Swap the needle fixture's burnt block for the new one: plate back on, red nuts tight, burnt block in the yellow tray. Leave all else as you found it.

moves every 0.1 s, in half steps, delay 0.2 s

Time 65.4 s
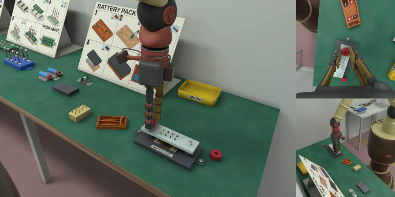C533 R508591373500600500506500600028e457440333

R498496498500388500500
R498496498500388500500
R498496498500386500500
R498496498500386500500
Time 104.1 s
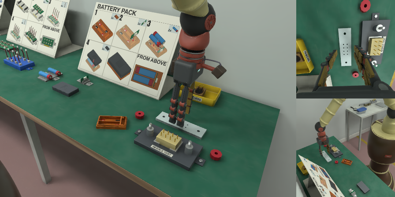C533 R532600387500600500445499417058e473457344

R500510498
hold
hold
R498496496500502500478
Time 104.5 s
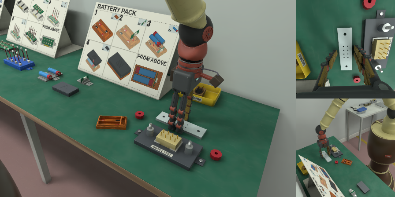C533 R532604388500600500445500417058e475459344

hold
hold
hold
hold
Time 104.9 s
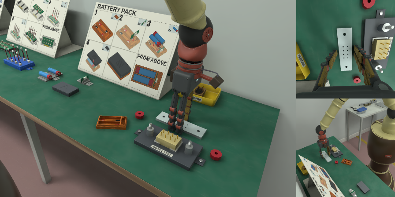C533 R532604387500600500444499417058e474459344

hold
hold
hold
hold
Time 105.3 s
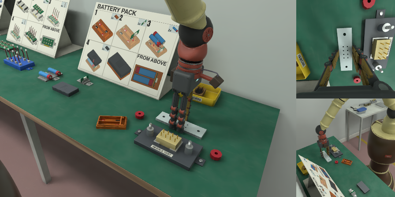C533 R532604387500600500444499417044e474459344

hold
R498498498502500500490
hold
hold
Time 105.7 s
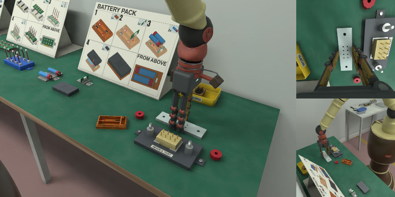C533 R532604387500600500444500417043e474459344

R498498498500500500500
hold
hold
hold
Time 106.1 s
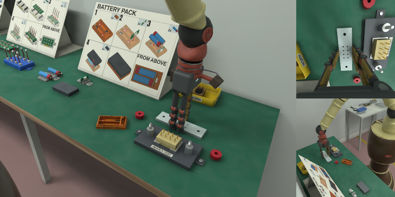C533 R532604387500600500444500417043e474459344

R500488498
R500476498
R500452498
R498432498
R498420494
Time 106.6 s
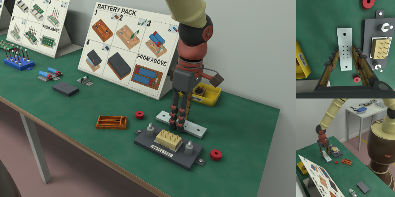C533 R532602387500600500444500417043e473456343

R493422487
R483438467
R471458442
R462480419
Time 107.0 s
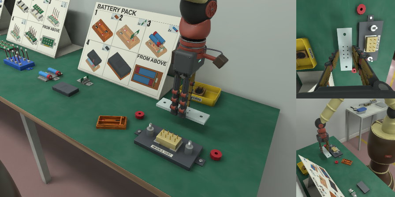C533 R531586386501600500444501417043e467446338

R457494411
R460510423
R472518446498498500500
R486524471
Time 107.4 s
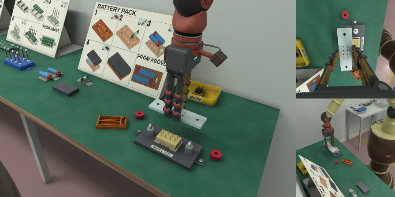C533 R523584369500600501444501417043e462439329

R495520490
R498512498
R498504496
hold
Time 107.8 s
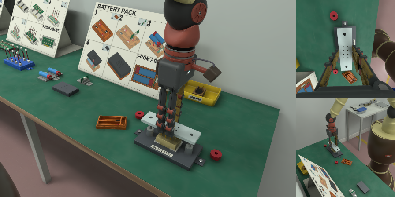C533 R521589365500600500445500417043e463440329

R498496496
hold
hold
R498500498502500500500
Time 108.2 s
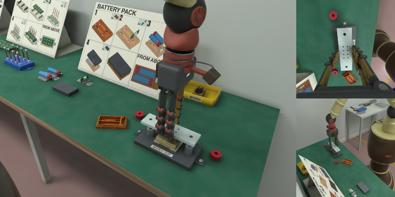C533 R521589364500600500445500417043e463440329

R498502496504500498500
R498504496504500498500
R500504496504500498500
R500502498504500498500
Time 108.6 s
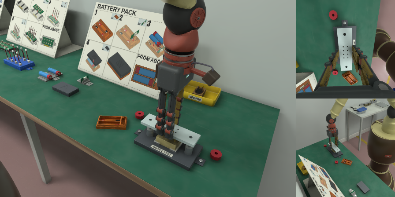C533 R521590364501600501445502417043e463440328

R500502498
R498502498
R498504496
R498504496
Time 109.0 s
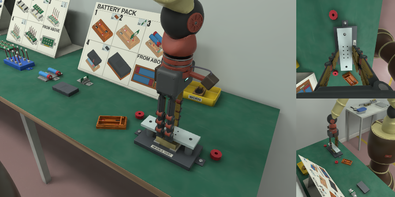C533 R521591364502600503445504417043e463441328

R498502496
R498502498
R498504498
R498504498
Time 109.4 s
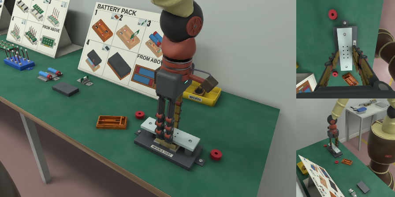C533 R521593364502600503445504417043e464442328

R498504498498500500500
R500504498
R500504500496500502500
R500502500
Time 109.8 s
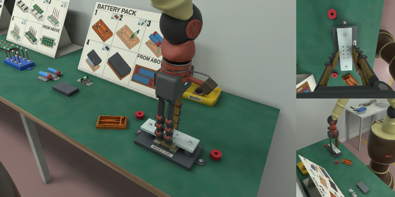C533 R521594364502600502445503417043e465443329

R500502498498500502500
hold
R498500498
hold
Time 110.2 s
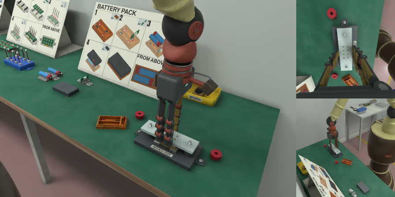C533 R521595364500600500444500417043e466444330

hold
R500496498
hold
hold
hold
R498496498500500500510
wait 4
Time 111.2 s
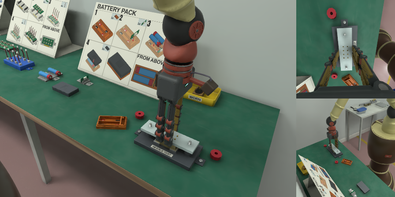C533 R521595364500600500445500417043e466444330

hold
hold
R500492498
R500484498500498500500
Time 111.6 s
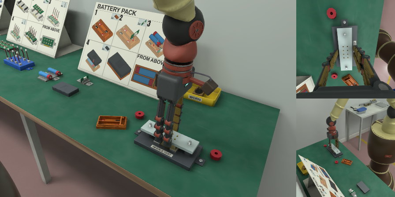C533 R521595364500600500445500417053e466444330

R500464498500494500500
R502444496500488500492
R521436492500480500500
R543446485500474500500
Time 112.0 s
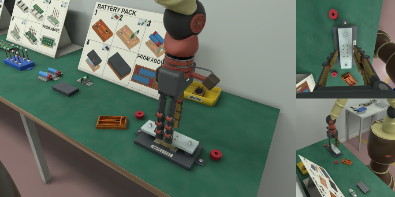C533 R521589364500600500448500414053e463440328

R574468476500472500500
R600486470500472500500
R604502470500472500500
R596510472500472498500
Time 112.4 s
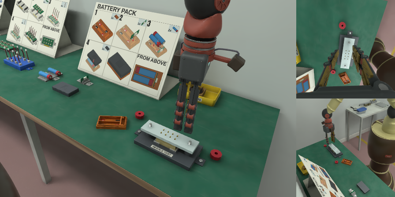C533 R536581360500600500466500406045e468441325

R567526479500476498500
R537536485500480498500
R513536493500488498500
R504524498500494498500
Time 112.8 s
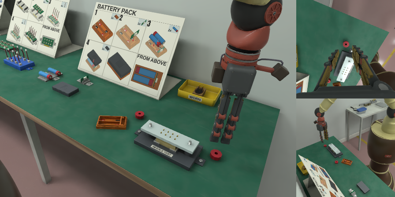C533 R551587356499600500484500401045e479449324

R498510498
hold
R498498496502500498500
hold
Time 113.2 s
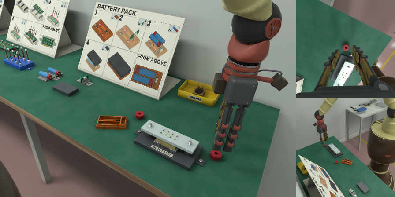C533 R552591356500600500487499401045e480452325

hold
R498504498
R498514498
R498530496
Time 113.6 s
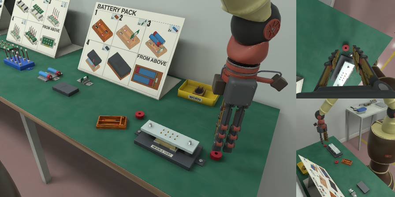C533 R552591355500600500487500401045e480452325

R500540496
R500542496
R500534498
R498522498
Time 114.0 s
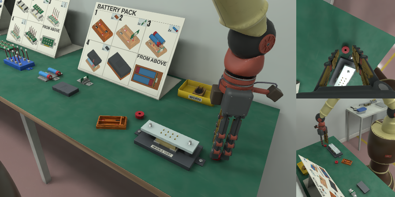C533 R552600355500600500487500401045e483457326

R498510498
hold
hold
R498496496500500500479
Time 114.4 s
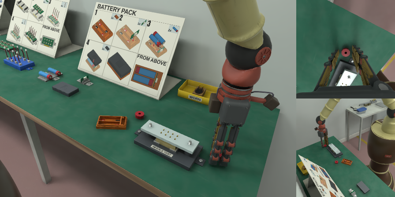C533 R552603355500600500487500401045e484459326

hold
hold
hold
hold
hold
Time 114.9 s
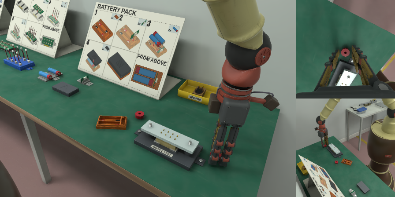C533 R552603355500600500487500401036e484459326

hold
hold
R498498498500500500495
hold
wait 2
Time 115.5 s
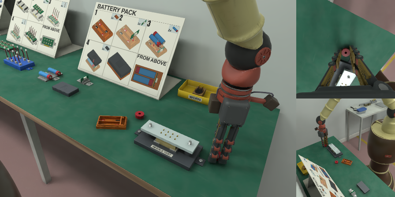C533 R552603355500600500487500401028e484459326

hold
R498488498
R498474498500496500500
R500450498500490500500
R500432498500484500500
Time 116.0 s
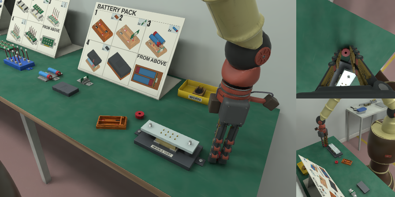C533 R552602355500600500487500401028e484457326

R494422498500480500500
R484424499500476500500
R460440501500476500500
R434462501500476502500
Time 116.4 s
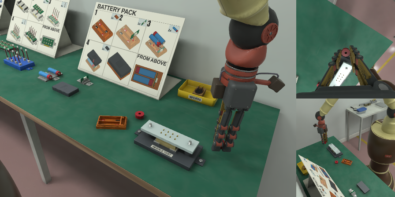C533 R551589355501600500500500400028e477448324

R422490500500476502500
R430510501500478502500
R454524500500484502500
R478524500500490502500
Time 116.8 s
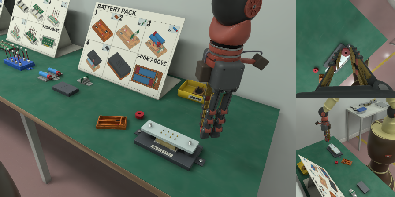C533 R537583356501600500517500402028e469441323

R492518497
R498508496
hold
R498496498
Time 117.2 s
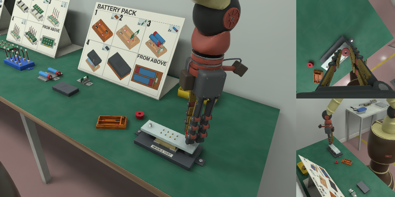C533 R533588356499600500524500403028e469443324

hold
hold
hold
R500498498
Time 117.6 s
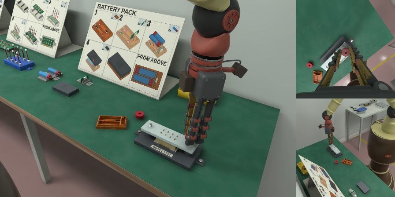C533 R533588356500600500524500403028e469443324

R500500498
R500502498
R498502498
R498504498
R498504498
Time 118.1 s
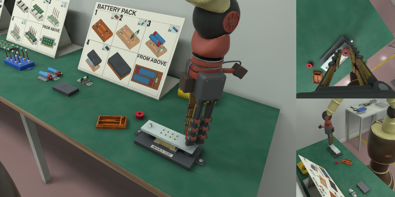C533 R533589356500600500524500403028e470443325

R500504498
R500504498
R498504498
R498502498
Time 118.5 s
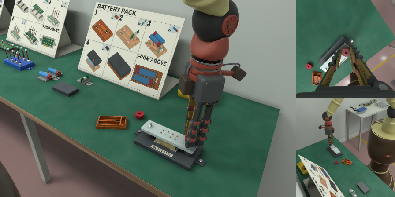C533 R533591356500600500524500403028e471444325

hold
hold
R498502498502546498500
R498502498500592498500
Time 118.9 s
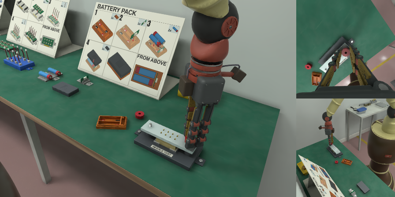C533 R533591356500600500524500403028e471444325

R498502498500614500500
R498502500502614500500
R498502500502614500500
R498502500500614500500
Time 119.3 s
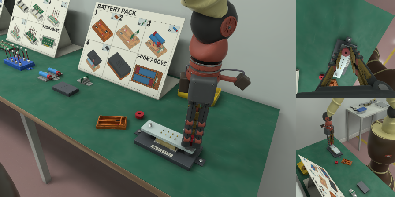C533 R533591356500600500461500408028e470444325

R498502500500616500500
R498502500502616500500
R498500500502614500500
R498500500502614500500
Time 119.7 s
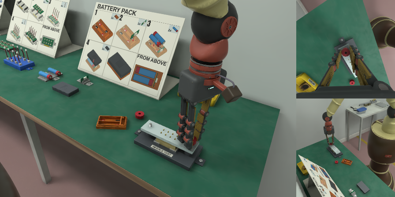C533 R533591356500600499406500466028e471444325

R498500502500616500500
R498500502500616500500
R498500502502614498500
R500500502502614498500
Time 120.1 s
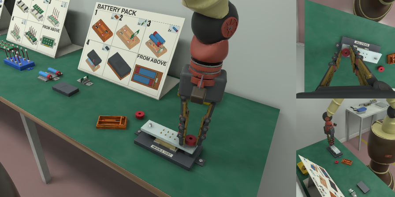C533 R533591356500600499412500547028e471445325

R500500502502614500500
R500500502500616500500
R500500502500616498500
R500498500502614498500
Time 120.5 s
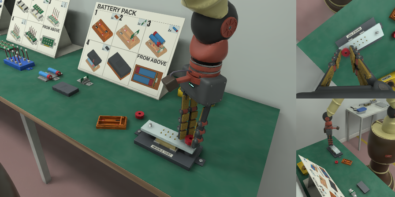C533 R533591356500600500475500597028e471445325

R500498500502614498500
R500498500502616500500
R500498500502616498500
R500498500500614498500
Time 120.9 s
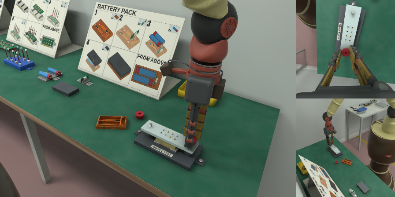C533 R533591356500600499555501584028e471444325

R500498500500614498500
R500498500502614498500
R500498500502614498500
R500496498500616500500
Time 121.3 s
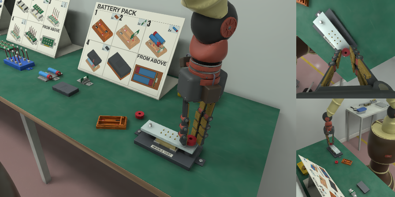C533 R533591356500600500599500515028e471444325

R500496498500616500500
R500496498500608498510
R500496498500570498509
R500496498500528500500
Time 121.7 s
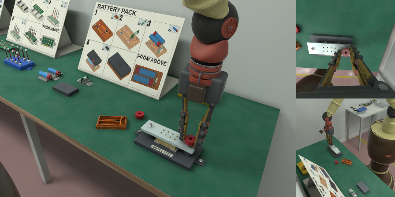C533 R533591356500600500578500437028e470444325

R500496498500506500500
hold
hold
hold
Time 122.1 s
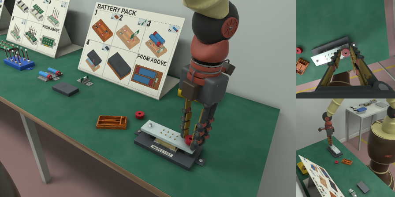C533 R534591356500600500562500422037e471444325

hold
hold
R498498498500454500500
R498498498500408500500
R498496498500388500500
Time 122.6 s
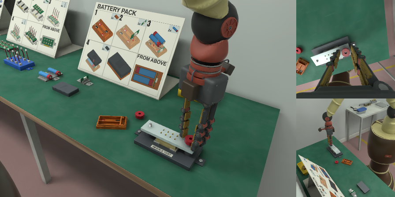C533 R533591356500600500565500424037e471444325

R498496498502386500500
R498496496502386500500
R500498496500386500500
R500496498500386500500
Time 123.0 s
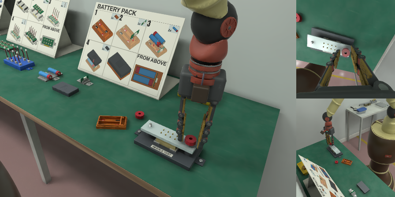C533 R533591356500600500600500495037e470444325

R498496498500386500500
R498496498500386500500
R498498498500386500500
R500498498500388500500
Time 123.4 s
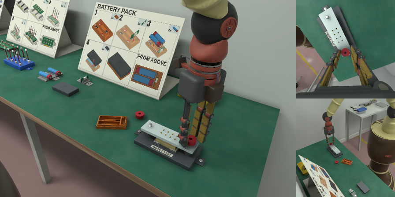C533 R533591356500600500571500571037e470444325

R500496496500388500500
R500496496500386500500
R498496498500386500500
R498498498500386500500
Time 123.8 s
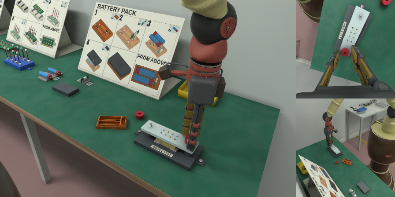C533 R533591356500600500495500600037e470444325

R498496498500386500500
R500496498500386500500
R500496498500388500500
R498498498500388500500
